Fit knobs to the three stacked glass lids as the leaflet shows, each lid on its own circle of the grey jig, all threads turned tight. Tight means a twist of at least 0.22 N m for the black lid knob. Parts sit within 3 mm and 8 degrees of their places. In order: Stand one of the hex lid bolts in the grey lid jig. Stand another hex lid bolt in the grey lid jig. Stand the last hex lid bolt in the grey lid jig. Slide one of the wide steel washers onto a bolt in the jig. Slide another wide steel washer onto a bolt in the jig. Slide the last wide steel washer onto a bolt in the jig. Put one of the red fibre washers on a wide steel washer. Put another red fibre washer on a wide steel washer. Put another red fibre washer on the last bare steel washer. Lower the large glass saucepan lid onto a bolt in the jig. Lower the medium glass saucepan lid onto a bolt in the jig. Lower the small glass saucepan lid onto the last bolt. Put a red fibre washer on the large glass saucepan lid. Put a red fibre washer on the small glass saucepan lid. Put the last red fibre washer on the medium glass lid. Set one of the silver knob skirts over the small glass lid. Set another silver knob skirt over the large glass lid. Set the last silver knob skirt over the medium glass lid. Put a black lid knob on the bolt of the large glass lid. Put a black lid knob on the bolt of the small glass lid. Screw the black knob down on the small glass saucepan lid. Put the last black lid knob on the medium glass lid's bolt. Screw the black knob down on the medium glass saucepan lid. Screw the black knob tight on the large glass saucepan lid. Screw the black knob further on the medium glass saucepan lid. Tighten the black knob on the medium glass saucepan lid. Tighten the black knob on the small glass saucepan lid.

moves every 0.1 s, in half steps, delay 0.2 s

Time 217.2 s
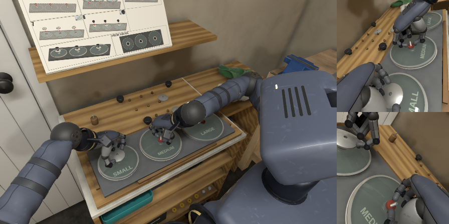C543 R502657377500600500423500564011t518528607i518563608m507545563r490543556l478542551e585615412 L466653355527595488467498406028t516483607i516424608m507455563r490457556l478458551e426615261

R517472512500498500500m500499508r500499504l500499503 L501518498t500498500i500502500
R538480523500494500500m500500506r500497504l501499505 Lt500501500i500499500
R563484541500490500500m500501504r500498504l500500503 Lt499502501i500498500
R580482556500488500500t499500499m500500503l500500502 L502498501t499504502i499496501
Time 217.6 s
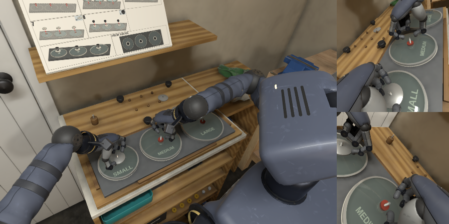C543 R505652380500600500422500562015t518526607i517568608m507543571r490541561l478540555e590612413 L466656354527595488467498406028t516483607i516424608m507455563r490457556l478458551e426616261

R595482566498488499500l500500502e643494498 L502486501t499504503i499496502e499500502
R602480570498486499500r500500502e656494484 L503474503t499502501m500500501e499490508
R606480571500486500500e654500468 L512474516500502500500m500501505r500501502l500501501e497492523
R605480573500486500500r500501501l501499501e646502453 L527482534500506500500t500499499m500502507r500502506l501502505e496496549
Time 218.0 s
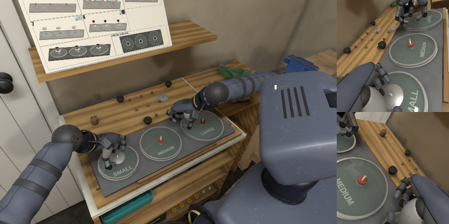C543 R525648393500600500416500555015t517526606i517568608m507543574r490539564l478540558e619612412 L466654355527595488467498406035t515487610i515420610m507455563r490457556l478458551e426615261

R605482573500486500500r500501501e635502442 L544492559500512500500m500501507r500502504l501501504e495500579
R605482575500486500500e621500436 L557494578502518501500i500501500m500500506r500501506l501501506e499498605
R605482575500486500500 L570498593502520501500m500499504r500501505e509500622
R605482573501486498500 L576502600502520501500l500501504e521506630
